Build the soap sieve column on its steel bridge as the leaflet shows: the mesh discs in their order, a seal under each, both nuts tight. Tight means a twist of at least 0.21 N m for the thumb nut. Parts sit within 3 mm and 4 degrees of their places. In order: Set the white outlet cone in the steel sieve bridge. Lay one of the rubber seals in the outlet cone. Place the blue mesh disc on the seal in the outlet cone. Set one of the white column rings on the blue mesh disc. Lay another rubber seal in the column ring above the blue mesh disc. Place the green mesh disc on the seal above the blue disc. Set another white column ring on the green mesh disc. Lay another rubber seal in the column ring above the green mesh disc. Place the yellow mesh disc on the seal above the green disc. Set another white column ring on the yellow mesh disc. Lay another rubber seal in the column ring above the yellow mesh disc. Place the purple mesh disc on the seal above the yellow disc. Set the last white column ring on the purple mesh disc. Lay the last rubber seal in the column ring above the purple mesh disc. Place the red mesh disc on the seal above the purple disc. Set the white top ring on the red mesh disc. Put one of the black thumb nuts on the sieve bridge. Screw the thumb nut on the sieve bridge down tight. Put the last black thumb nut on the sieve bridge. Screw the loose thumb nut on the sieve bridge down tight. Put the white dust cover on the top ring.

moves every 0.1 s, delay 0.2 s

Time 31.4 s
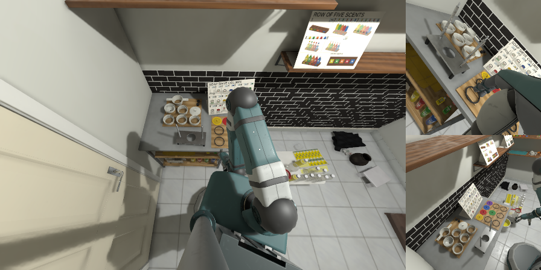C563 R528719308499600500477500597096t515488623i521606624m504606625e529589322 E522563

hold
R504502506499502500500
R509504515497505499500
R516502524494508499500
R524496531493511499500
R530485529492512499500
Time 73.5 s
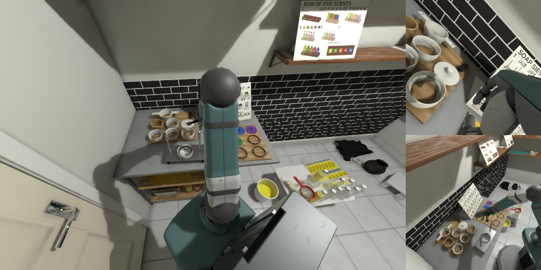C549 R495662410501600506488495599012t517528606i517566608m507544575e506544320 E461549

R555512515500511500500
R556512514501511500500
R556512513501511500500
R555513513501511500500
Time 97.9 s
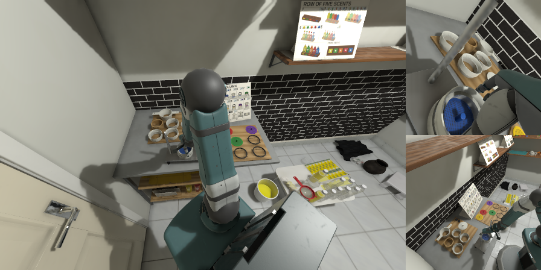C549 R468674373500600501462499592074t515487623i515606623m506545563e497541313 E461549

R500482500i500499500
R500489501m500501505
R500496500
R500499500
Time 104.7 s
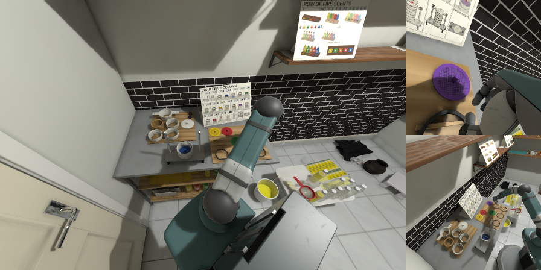C549 R598690415495600493555508583007t518531606i518563608m506544574e552575339 E461549

R499518499
R500521500
R500518500
R500510499
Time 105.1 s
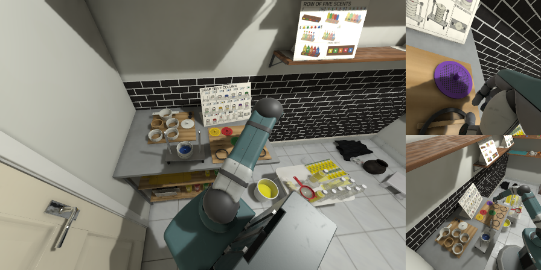C549 R598693415495600493555508583007t518531606i518563608m506544574e552577340 E461549

hold
R500501500
hold
Rt500504501i501495500
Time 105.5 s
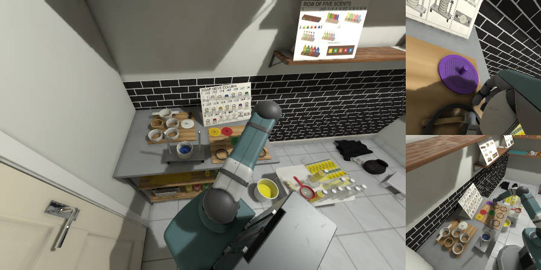C549 R598698415496600493555508583007t518532606i518563608m506544574e553580341 E461549

hold
Ri500495500
Rt500502500i500495500
Ri500495500
Rt500502500i501495500
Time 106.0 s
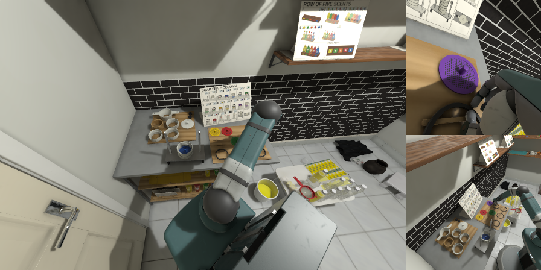C549 R598698415496600493555508583001t518535606i519558608m506544574e553580342 E461549

Rt500497501i501495500
Rt500500499i500498499
Rt501503498i501496497m500500497
Rt501507497i501494496
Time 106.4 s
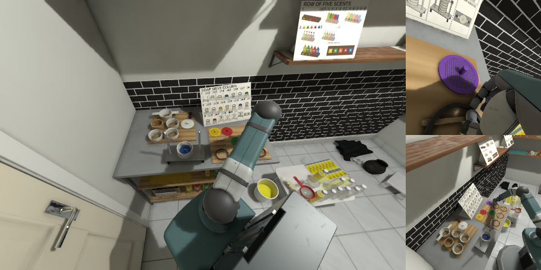C549 R598698415496600493555508583000t518535606i519553608m506544574e553580341 E461549

Ri501495496m500500497
Rt501507498i501494497m500500497
Rm500500497
Rm500500497
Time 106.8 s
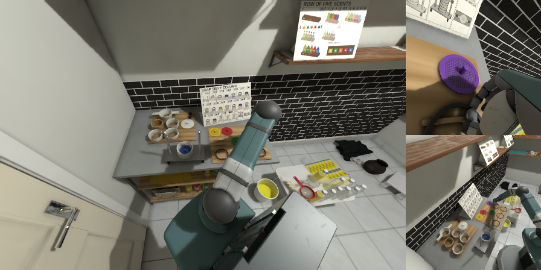C549 R598698415495600493555508583000t518537605i519552607m506544571e553580341 E461549

Rt501507497i501493496m500500497
R500499500
R499490500m500500497
R495480499
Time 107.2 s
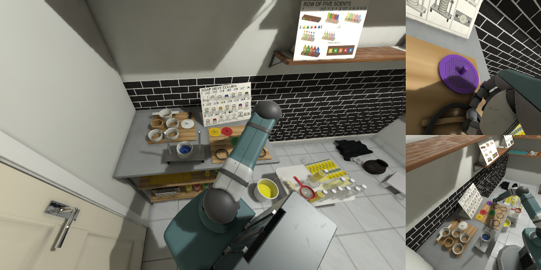C549 R598698415495600493555508583000t518537605i520552607m506544568e553580342 E461549

R485472497500498500500m500500497
R474469495500496500500
R465468493499495500500
R461469491499495501500
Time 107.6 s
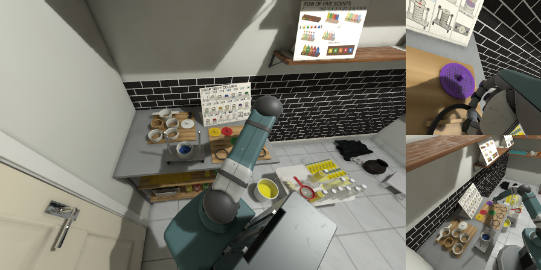C549 R594689414496600494554508584000t518538605i521552607m506544564e551574339 E461549

R458469492499494501500
R456470493499493501500
R455471495498493501500
R454472496498493501500
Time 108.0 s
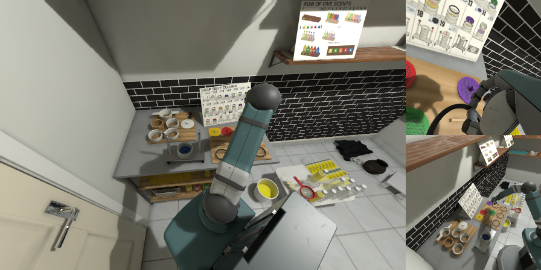C549 R577676411496600493546508588000t518538605i521552607m506544563e541560333 E461549

R453474496499492501500
R452475497499492501500
R450478498499491501500
R449481499499490500500
